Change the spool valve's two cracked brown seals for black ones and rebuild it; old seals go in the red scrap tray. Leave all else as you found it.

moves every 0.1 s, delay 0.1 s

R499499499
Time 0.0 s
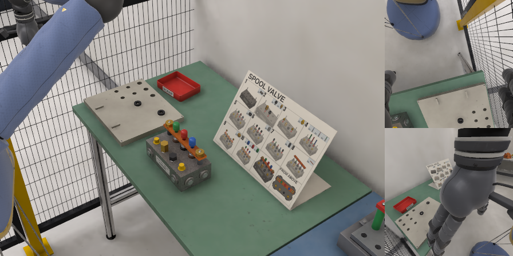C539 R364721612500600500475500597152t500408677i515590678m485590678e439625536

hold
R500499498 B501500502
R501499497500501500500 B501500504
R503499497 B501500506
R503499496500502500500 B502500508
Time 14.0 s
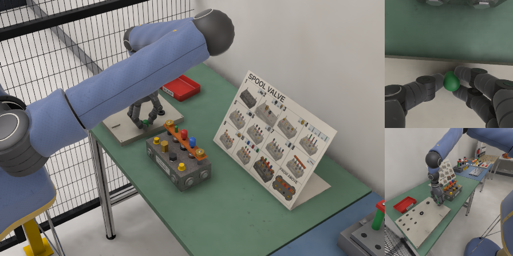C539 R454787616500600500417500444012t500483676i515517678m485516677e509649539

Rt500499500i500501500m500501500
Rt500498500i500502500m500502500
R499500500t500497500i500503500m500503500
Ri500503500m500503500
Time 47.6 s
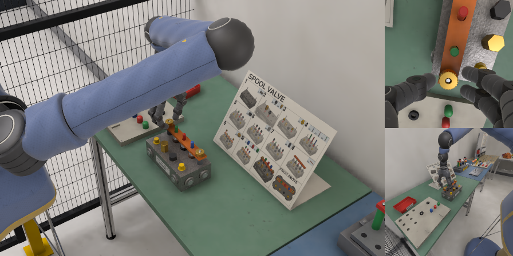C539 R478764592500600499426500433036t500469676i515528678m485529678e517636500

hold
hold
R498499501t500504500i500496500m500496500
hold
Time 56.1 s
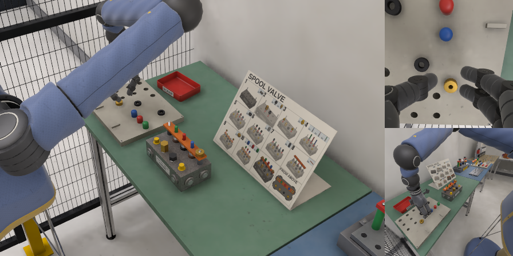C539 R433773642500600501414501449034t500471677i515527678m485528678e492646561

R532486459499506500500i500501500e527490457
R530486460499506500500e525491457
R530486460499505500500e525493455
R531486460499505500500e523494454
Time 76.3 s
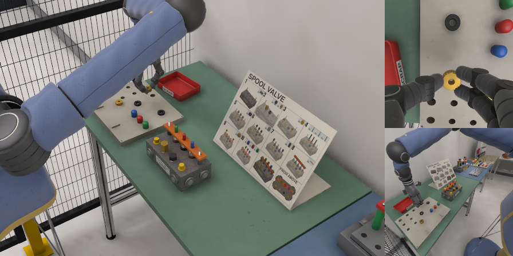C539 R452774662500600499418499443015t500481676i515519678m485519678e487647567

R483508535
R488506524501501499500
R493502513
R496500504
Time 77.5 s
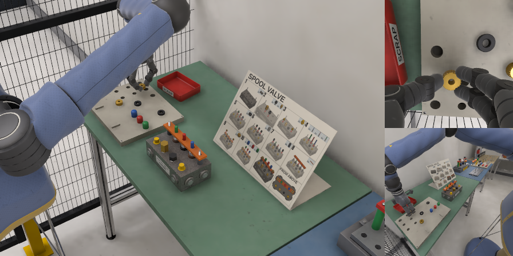C539 R446783673500600500417500444015t500481676i515519678m485519678e480655578

R499513499
R498507500t500509497i500492497m500493498
Rt500499500i500499500m500499500
Rt500498500i500501500m500501500
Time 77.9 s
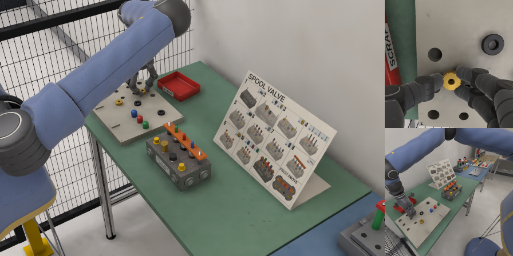C539 R446787673500600500417500444017t500480676i515519678m485520678e480658579

Rt500498500i500503500m500503500
Rt500497500i500504500m500504500
hold
Ri500503500m500503500
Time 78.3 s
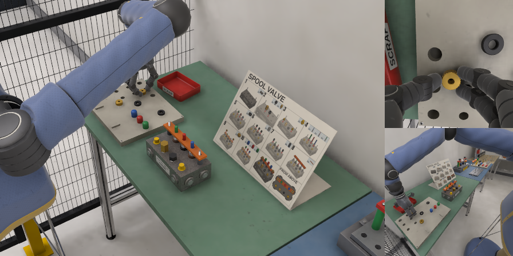C539 R446787673500600500417500444024t500477676i515523678m485523678e480658579

hold
Rt500499499i500501500m500501500
hold
Rt500500499
Rt500501500
hold
hold
hold
R499500499
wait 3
R499492500t500496500i500503500m500503500
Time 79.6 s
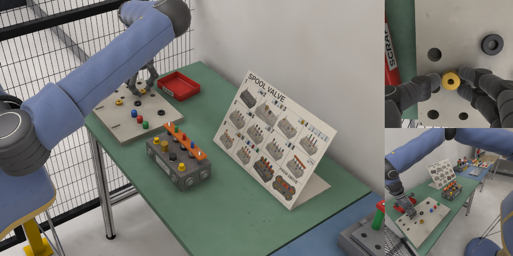C539 R446787673500600500417500444025t500477676i515524678m485524678e480658579

R499484499t500496501i500504500m500504500
R501473493t500496501i500503500m500502500e502483492
R505468485t500495500i500504500m500504500e508478484
R512472471t500493500i500505500m500505500e519480473
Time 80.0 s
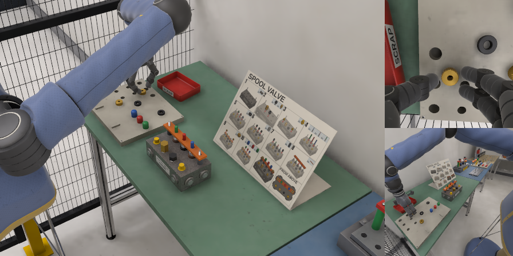C539 R447779671500600500417501444032t500473676i515527678m485527678e482650574

R518482457e528486465
R522486451e531487459
R521486451e529488458
R520486451e527489457
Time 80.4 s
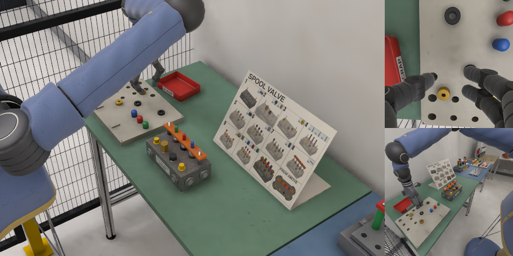C539 R455771653500600501417501444042t500467676i515532678m485532678e495643557

R520486451e525489456
R520486450e524490454
R520486451e522491454
R520486452e520492453
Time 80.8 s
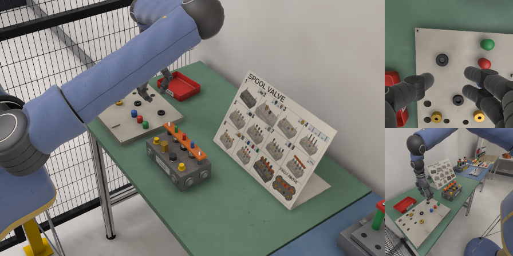C539 R464765632500600501417501444043t500466676i515532678m485532678e506638536

R521486452e518492452
R521486451e516492450
R520486451e514493449
R520487451e513495448
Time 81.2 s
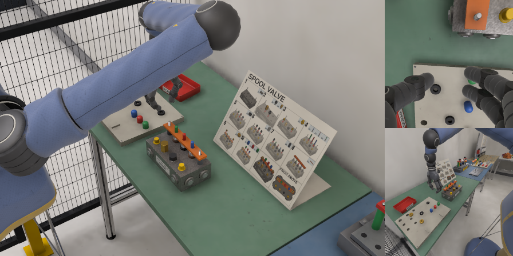C539 R474760611500600501417501444043t500466676i515532678m485532678e513634513

R521489451e511497447
R521492451e510500447
R521495451e509503446
R519497453e507505449
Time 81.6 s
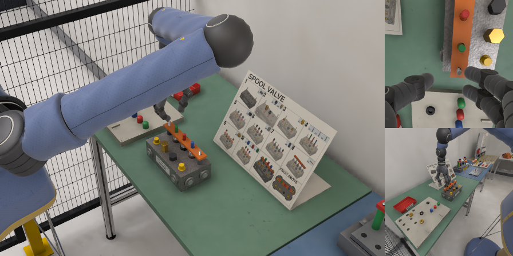C539 R483756589500600501417501444043t500466676i515532678m485532678e517633489

R516499459e505506455
R512499470
R508499480
R503499491
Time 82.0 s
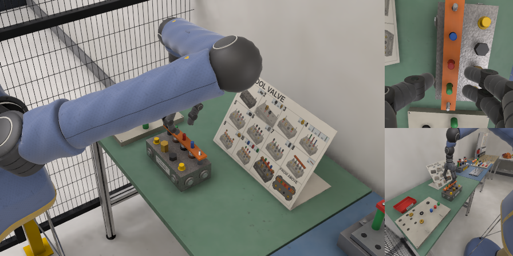C539 R490756573500600501417500444043t500466676i515532678m485532678e519635473

hold
hold
hold
hold
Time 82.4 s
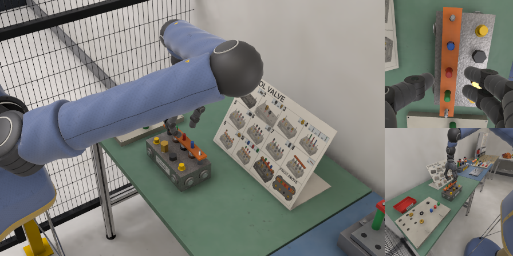C539 R491756572500600500417500444043t500466676i515532678m485532678e518635473

R498505500
R498513501
R499521501
R499525501e506514505
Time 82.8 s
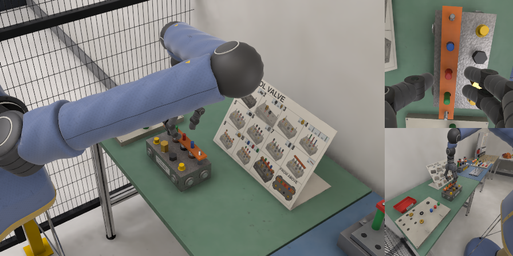C539 R491760572500600500417500444043t500466676i515532678m485532678e520638475

R499521500
R498514499
R498506500
hold
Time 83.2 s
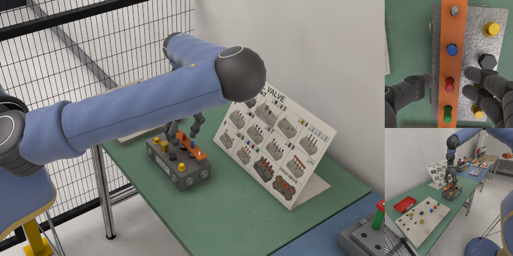C539 R491769572500600500417500444043t500466676i515532678m485532678e521641477

hold
Rt500504500i500496500m500496500
Rm500495500
Rt500504500i500496500
Rt500504500i500496500m500495500
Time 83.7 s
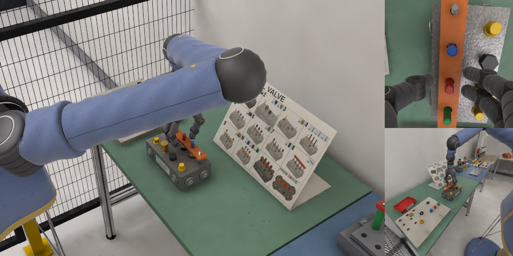C539 R491769572500600500417500444036t500470676i515529678m485528678e521642477

Rt500504500i500496500m500495500
Rt500504500i500496500m500499500
Rt500504500i500495500m500501500
Rt500503499i500498499m500497499
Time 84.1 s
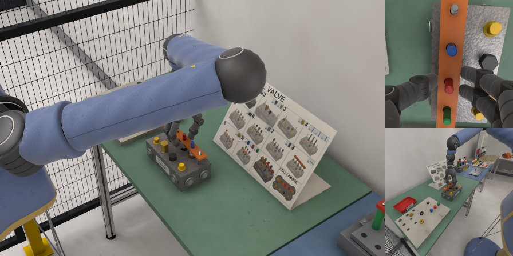C539 R491769572500600500417500444029t500474677i515525678m485526678e521642477

Rt500510496i500492497m500490497
Rt500517493i500487495m500485495
R498498500t500518493i500485495m500485495
R498494500
R498488500
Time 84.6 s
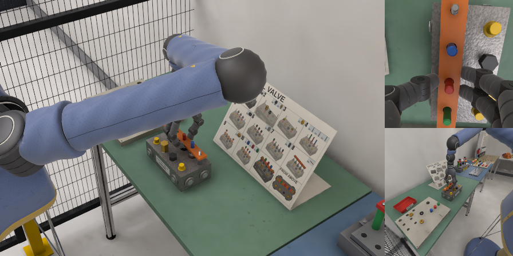C539 R491768572500600500417500444026t500475676i515524677m485524678e521641477

R499480500
R499474500
R498477500
R498483500e496491496
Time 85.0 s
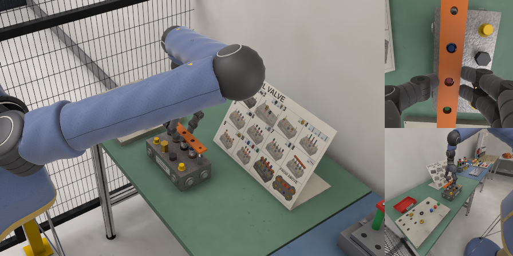C539 R491759572500600500417500444026t500475676i515524677m485524678e520637474

R499490501
hold
R499498500
hold
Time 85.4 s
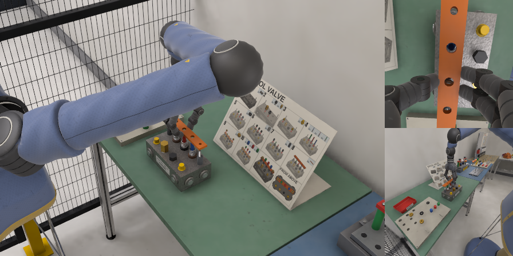C539 R491757572500600500417500444026t500475676i515524677m485524678e519635474

hold
hold
R492498505
R485496511
R475494519
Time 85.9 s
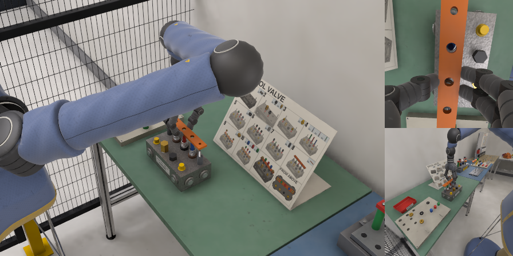C539 R489757573500600500417500444026t500475676i515524677m485524678e518635477

R466494526e496493534
R459497531e494492543
R456500533e493496547
R455506533e493501550
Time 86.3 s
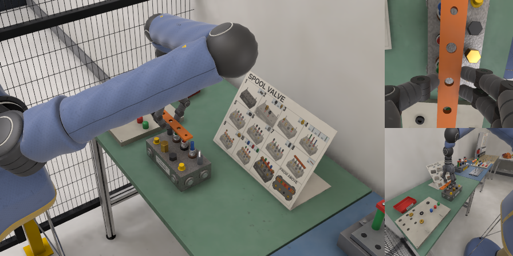C539 R474756585500600500417500444026t500475676i515524677m485524678e515631496

R456510532e492505550
R456513532e491508551
R457514533e489510551
R457515533e487511551
